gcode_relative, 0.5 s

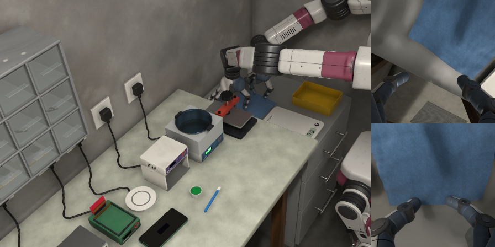R 684 -28 33, 0 0 -100, 100 -8 0, 35, tips 0 -27 145, 23 103 129, 0 26 147, -23 103 129. L 710 140 73, 0 0 -100, -89 -45 0, 72, tips 0 46 145, 23 -101 130, 0 -44 147, -23 -101 130. Camera -82 1340 1216, 50 -57 -65, -80 -60 -9

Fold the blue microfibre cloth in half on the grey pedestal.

T1 G91 G1 X3.6 Y-2.4 Z-5.4 A0.0 B0.0 C0.0 S35.7
T2 G91 G1 X0.0 Y0.1 Z0.0 A0.0 B0.0 C0.0 S71.9
